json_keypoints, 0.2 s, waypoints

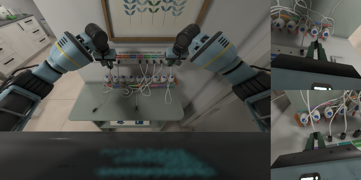R 605 -223 261, 37 0 -93, -1 100 0, 13. L 587 160 260, 31 -1 -95, 4 100 0, 13. Base. Head 0 51. Camera 106 0 605, 63 0 -77, 0 -100 0
{"right": {"points": [560.8, -222.8, 372.6, 605.3, -238.9, 261.1, 605.1, -206.3, 261.0]}, "left": {"points": [549.9, 161.4, 373.8, 587.5, 176.5, 259.7, 586.4, 143.9, 259.7]}, "base": [0.0, 0.0, 0.000], "head": [0.000, 0.883]}

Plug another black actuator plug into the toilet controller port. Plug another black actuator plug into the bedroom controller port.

{"right": {"points": [560.4, -222.9, 372.5, 604.8, -232.6, 261.0, 604.6, -212.6, 261.0]}, "left": {"points": [564.3, 161.1, 375.1, 602.1, 171.3, 261.2, 602.1, 151.3, 261.2]}, "head": [-0.001, 0.881]}
